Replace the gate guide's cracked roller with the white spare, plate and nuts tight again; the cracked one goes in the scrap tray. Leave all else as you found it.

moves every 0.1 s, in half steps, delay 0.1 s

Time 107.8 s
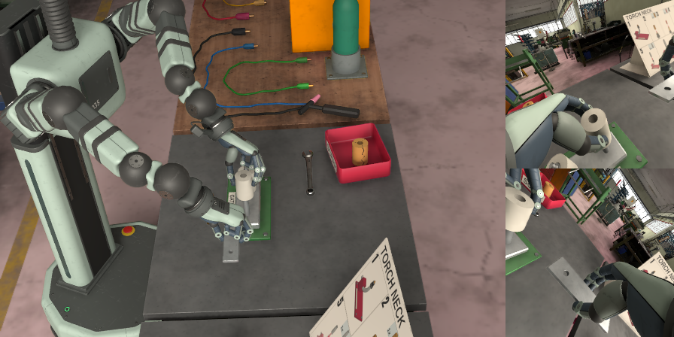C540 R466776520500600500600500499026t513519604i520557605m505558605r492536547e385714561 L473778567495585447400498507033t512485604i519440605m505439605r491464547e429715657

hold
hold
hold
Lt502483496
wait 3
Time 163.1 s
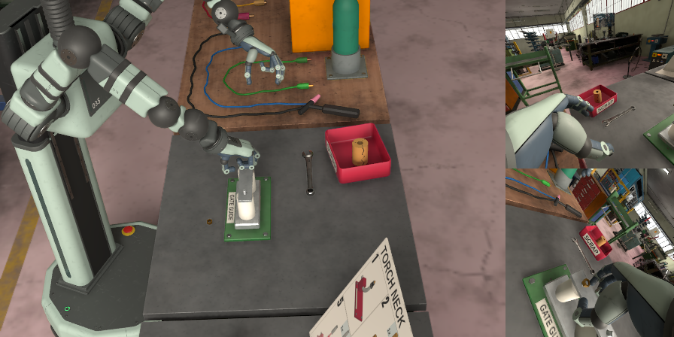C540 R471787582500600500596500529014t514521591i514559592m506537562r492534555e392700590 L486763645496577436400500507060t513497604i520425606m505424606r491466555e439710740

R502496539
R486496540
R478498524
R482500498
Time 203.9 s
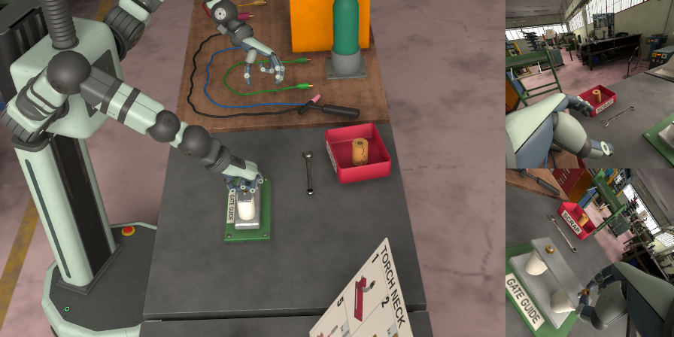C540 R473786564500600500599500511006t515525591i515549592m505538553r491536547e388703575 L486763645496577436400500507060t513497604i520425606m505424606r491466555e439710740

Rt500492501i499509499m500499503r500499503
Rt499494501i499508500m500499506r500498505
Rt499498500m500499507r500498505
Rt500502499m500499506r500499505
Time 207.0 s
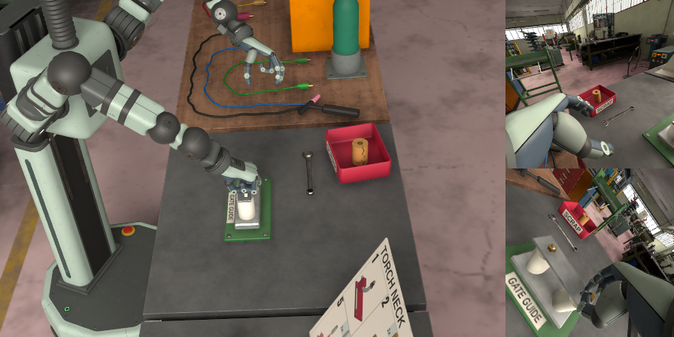C540 R473787564500600500599500511000t515529590i516545592m506536557r491534551e388703575 L486763645496577436400500507060t513497604i520425606m505424606r491466555e439710740

Rt500503499i500497498m500500499r500500499
Rt500499500i499500500m500500501r500500501
Ri500501500
hold
Rt500498500i500501500
Rt500498500i500502500
Rt500493500i499507500m500500501r500500501
Rt500491500i499512499m500500503r500500502
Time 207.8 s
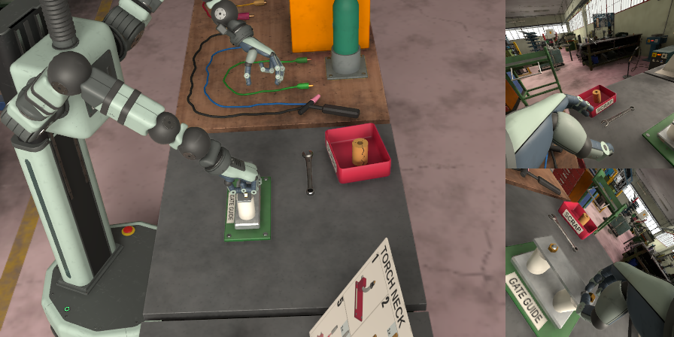C540 R473788564500600500599500511002t514527590i516547592m506536558r491534552e388703575 L486763645496577436400500507060t513497604i520425606m505424606r491466555e439710740

Ri499510500r500500503
Rt500497501i499506500m500500503
Rt500501501
Rr500500501
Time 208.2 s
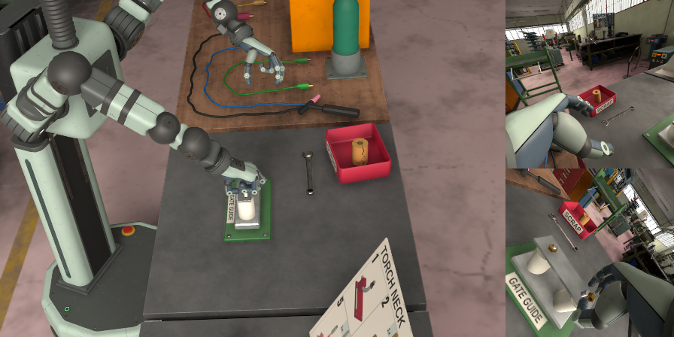C540 R473788564500600500599500511014t514520590i514558592m506536561r491534555e388703575 L486763645496577436400500507060t513497604i520425606m505424606r491466555e439710740

Rm500500501
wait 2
Rt500502500i500498500
Rt500505500i500495500
hold
Ri501495500
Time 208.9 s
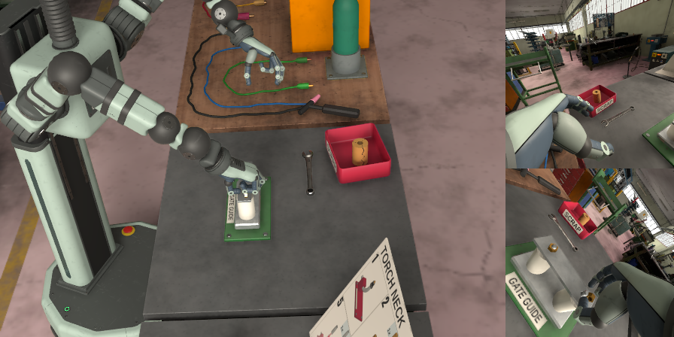C540 R473788564500600500599500511008t514525591i515554592m506536562r491534555e388703575 L486763645496577436400500507060t513497604i520425606m505424606r491466555e439710740

Ri501495500
Rt500501500i501495500
Rt500502500i500495500
Rt500502500i500495500
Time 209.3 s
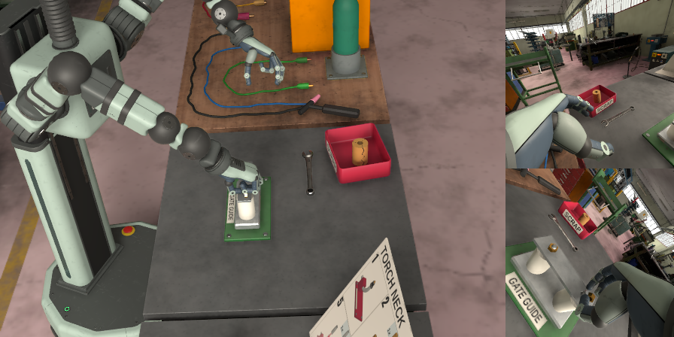C540 R473788564500600500599500511003t514527591i515549592m506536562r491534555e388703575 L486763645496577436400500507060t513497604i520425606m505424606r491466555e439710740

Rt500503500i500495500
Rt500504500i501495500
Rt500500499i500499500
Rt500502498i500498498
Rt501504497i501495496m500500498r500500498
Rt501506497i501494496m500500497
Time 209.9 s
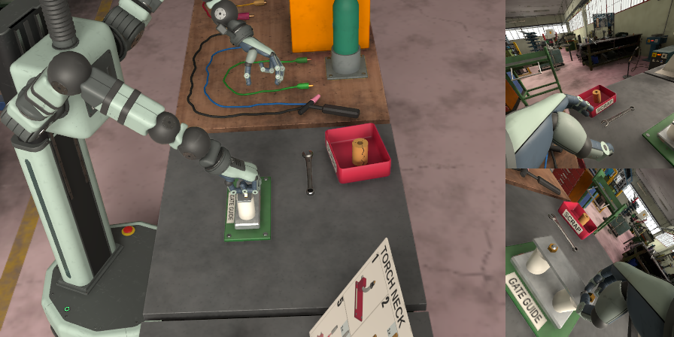C540 R473788564500600500599500511000t515529590i516545592m506536561r491534555e388703575 L486763645496577436400500507060t513497604i520425606m505424606r491466555e439710740

R497498499r500500497
Rt501506498i501494497m500500497
Rm500500497r500500498
Rr500500498
Rm500500497r500500498
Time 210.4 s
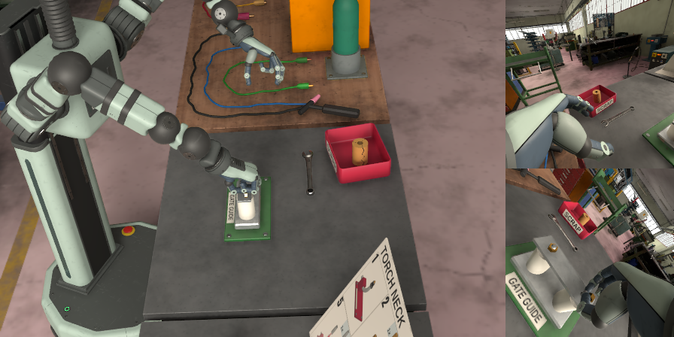C540 R473788564500600500599500511000t515529590i516545592m506536558r491534552e388703575 L486763645496577436400500507060t513497604i520425606m505424606r491466555e439710740

Rt500504498i501495497m500500499
Rt500501499i500499499m500500501r500500501
Rt500499500i500501500
hold
Rt500498500i500501500
Ri500501500
Rt500496500i499504500
Rt500493500i499509499m500500502r500500501
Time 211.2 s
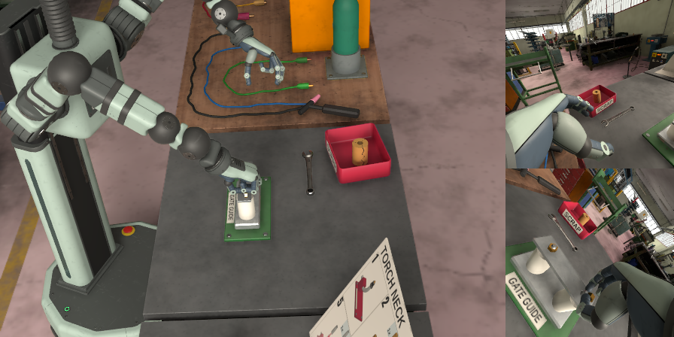C540 R473788564500600500599500511002t514527590i516547592m506536558r491534552e388703575 L486763645496577436400500507060t513497604i520425606m505424606r491466555e439710740

Rt500491501i499511500m500500503r500500502
Rt500494501m500500502r500500503
Rt500498500m499500503
Rt500501500
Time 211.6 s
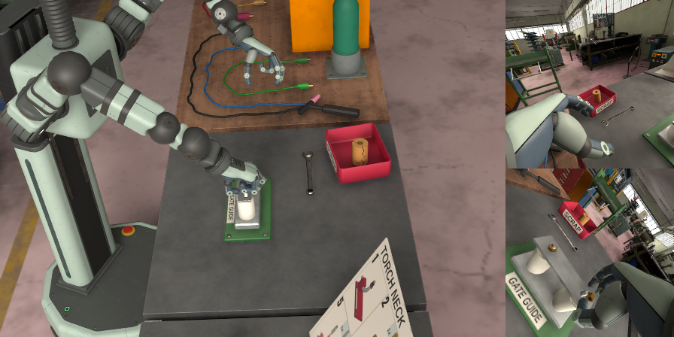C540 R473788564500600500599500511015t514520590i515558592m505536561r491534555e388703575 L486763645496577436400500507060t513497604i520425606m505424606r491466555e439710740

Rr500500501
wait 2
Rt500502500i500497500
Rt500505500i500494500
hold
Ri500494500
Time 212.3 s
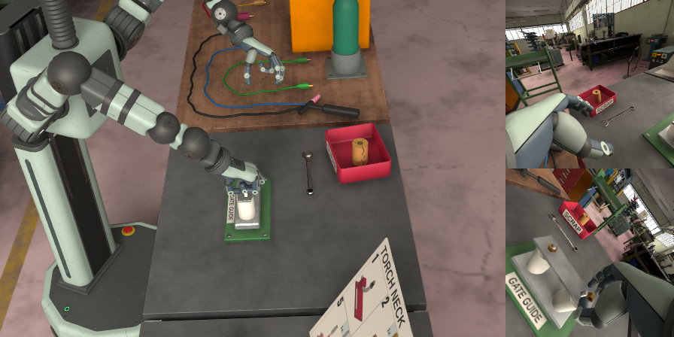C540 R473788564500600500599500511008t514524591i515554592m505536562r491534555e388703575 L486763645496577436400500507060t513497604i520425606m505424606r491466555e439710740

Rt500502500i501494500
Ri501494500
Rt500502500i501494499
Rt500503500i501494499
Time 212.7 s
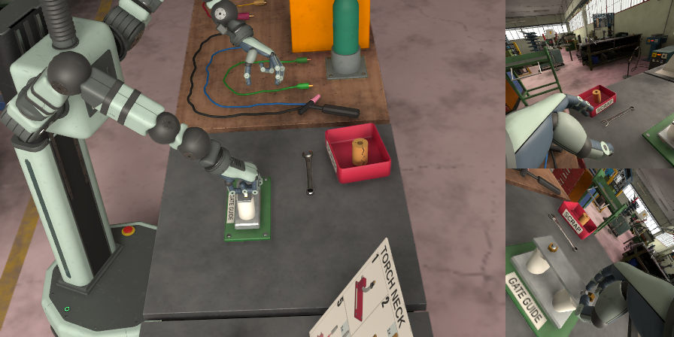C540 R473788564500600500599500511003t514526591i516547592m505536562r491534555e388703575 L486763645496577436400500507060t513497604i520425606m505424606r491466555e439710740

Rt500503500i500495499
Rt500504500i500499500
Rt500500499i500499499
Rt501502498i501497498r500500499
Rt501504497i501494496m500500498r500500498
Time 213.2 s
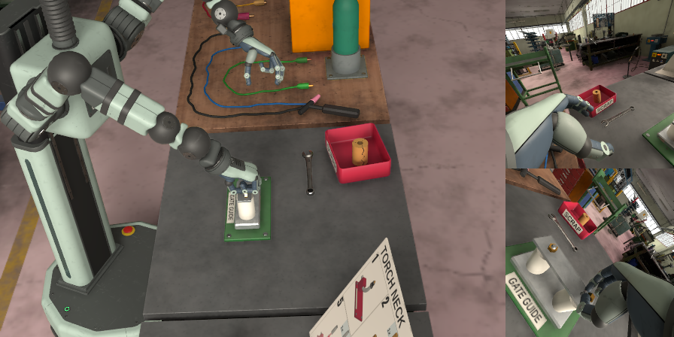C540 R473788564500600500599500511000t515529590i516545592m505536562r491534555e388703575 L486763645496577436400500507060t513497604i520425606m505424606r491466555e439710740

Rt501506497i501493496m501500497
Rt500505498r500500497
Rm500500497
Rt500506498m500500497r500500498
Rr500500498
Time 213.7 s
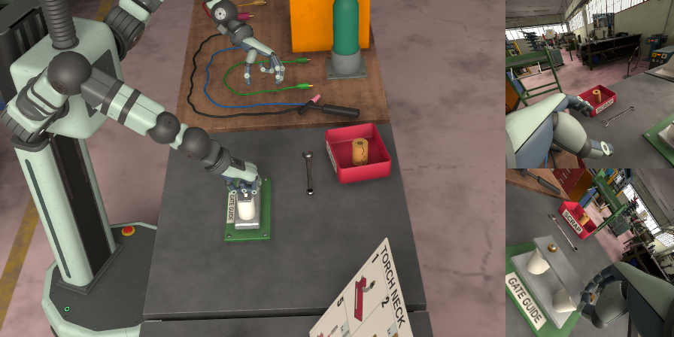C540 R473787564500600500599500511000t515529590i516544592m506536558r491534552e388703575 L486763645496577436400500507060t513497604i520425606m505424606r491466555e439710740

Rm500500497r500500498
hold
Ri502493496m500500497r500501498
hold
R497502499
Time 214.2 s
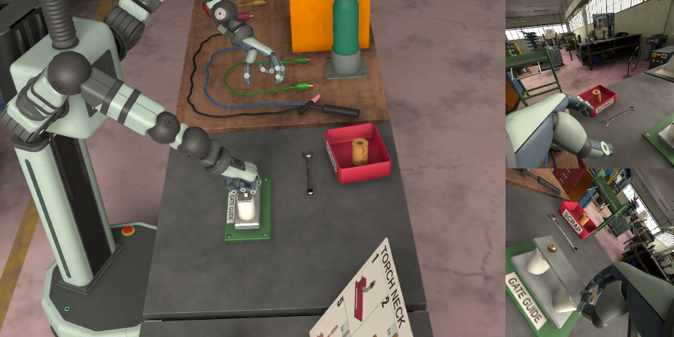C540 R473787564500600500599500511000t514529590i517545592m506536554r491534549e388703575 L486763645496577436400500507060t513497604i520425606m505424606r491466555e439710740

Rt501505498m500501499r500501498
hold
hold
Rt501504499
Rt500501499i499498499r500500501
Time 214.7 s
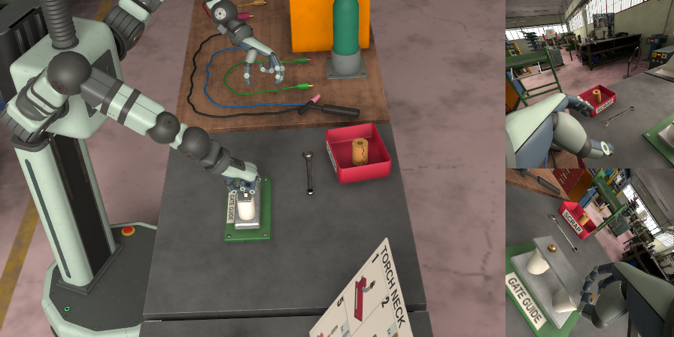C540 R473787564500600500599500511000t514529590i520544592m506537553r491535547e388703575 L486763645496577436400500507060t513497604i520425606m505424606r491466555e439710740

Rt500499500i500501500
hold
Rt500499500i501502500
Rt500498500
Rt500496500i499507500m500499503r500499502
Rt500492502i497510500m500500505r500499504
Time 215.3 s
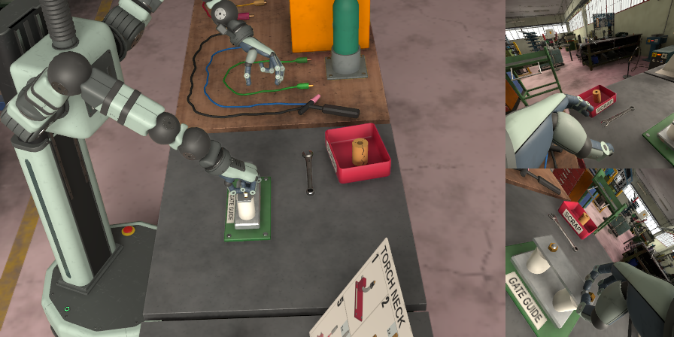C540 R473788564500600500599500511001t514528590i521546592m506537553r491535548e388704575 L486763645496577436400500507060t513497604i520425606m505424606r491466555e439710740

Rt500491502i497512500m500500506r500498505
Rt500494500i497508500m500500505r500499505
Rt500498499i497504500m500500505
Rt500501499i497501500r500500502
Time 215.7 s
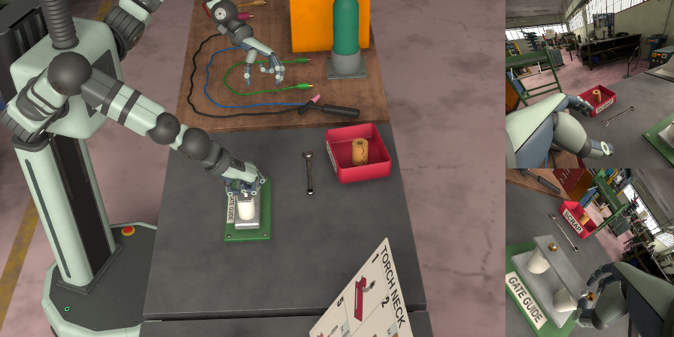C540 R473788564500600500599500511015t514519591i517557592m506537559r491533554e388704575 L486763645496577436400500507060t513497604i520425606m505424606r491466555e439710740

hold
Rr500500501
hold
hold
R496496493
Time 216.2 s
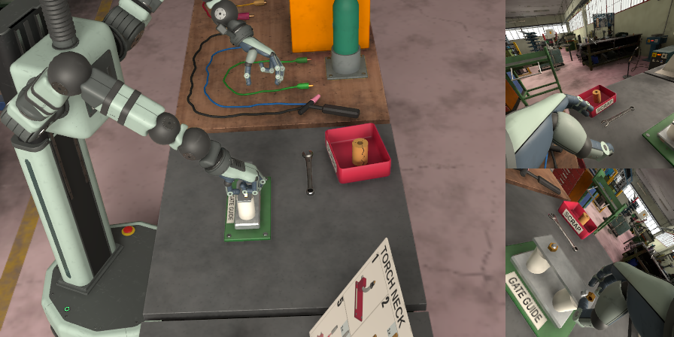C540 R473788564500600500599500511014t514521590i515558591m506537562r491534555e388704575 L486763645496577436400500507060t513497604i520425606m505424606r491466555e439710740

R495496484
R492496484
R488496486
R490496492
